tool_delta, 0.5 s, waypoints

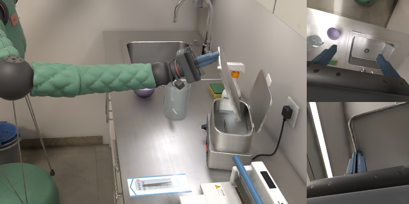R 235 514 1180, 89 -45 -12, 44 89 -5, 3. L -95 450 1743, 0 100 0, -16 0 99, 110. Camera 1797, 3 51 86, 100 -5 0

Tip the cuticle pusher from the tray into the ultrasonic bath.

R500500496503500500498 L500501500
